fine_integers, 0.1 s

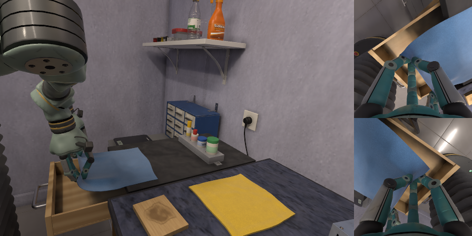R 422 -78 180, 19 0 -98, -98 0 -19, 0, tips 0 -8 148, 6 5 148, -5 5 148. L 424 78 180, 19 2 -98, 98 0 19, 0, tips 0 4 147, 9 -6 149, -4 -6 147. Base. Camera 405 -667 529, 46 84 -28, 88 -47 7
42212,-7809,18013,-21237,21186,-1970,0,0,-815,14781,575,458,14754,-537,451,14799,42429,7789,17956,21295,21293,2221,0,0,377,14719,908,-603,14896,-370,-611,14695,0,0,0

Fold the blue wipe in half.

42020,-7849,17990,-21308,21264,-1888,4529,0,2353,12518,-2933,-1666,11315,3037,-1749,11261,42288,7817,17946,21365,21367,2126,4588,0,-2619,12467,-2902,1705,11275,2903,1612,11409,-7,-5,4
